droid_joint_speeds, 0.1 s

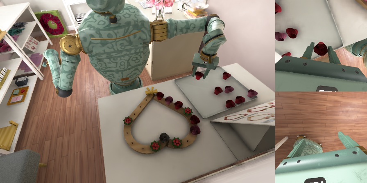R joints 38 27 141 126 89 139 30, -88 -485 698, -17 -6 -98, -93 -32 19, 110. L joints 121 93 -93 130 141 -124 46, 380 405 885, -1 0 -100, -57 -82 0, 46. Torso joints 166. Base. Camera 833 1 1398, -63 8 -77, 20 98 -6

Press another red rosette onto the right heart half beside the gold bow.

[0.00, -0.01, 0.00, 0.00, 0.01, 0.00, 0.01, 0.00, -0.11, -0.65, 0.06, 0.28, -0.07, 0.29, 0.74, 0.68, 0.001, 0.000, 0.000, 0.00]
